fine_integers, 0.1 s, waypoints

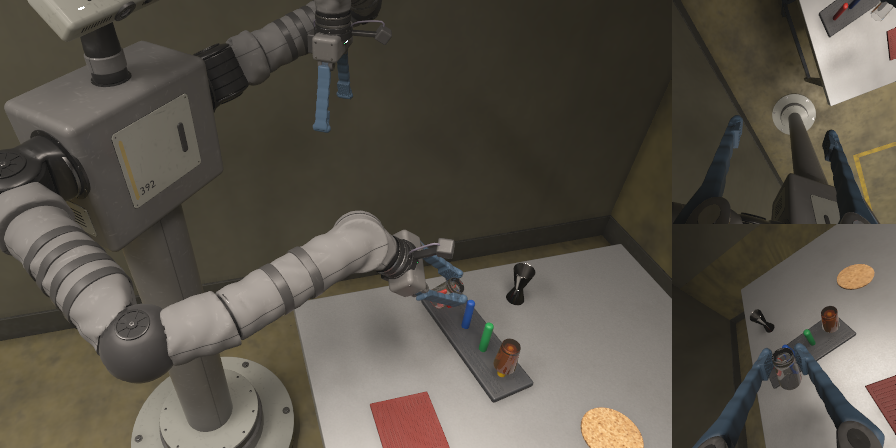R 665 118 1014, 48 57 -67, 53 -80 -29, 33. L 321 265 1203, 0 0 -100, 22 -98 0, 124. Camera 823 -534 1729, -40 64 -66, 85 53 0
66515,11825,101403,-24328,-5689,-8973,3283,32082,26465,120269,31223,3431,0,12400

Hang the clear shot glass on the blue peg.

67973,14333,101314,-21464,-8082,-11709,0,32078,26455,120272,31227,3430,-1,12400
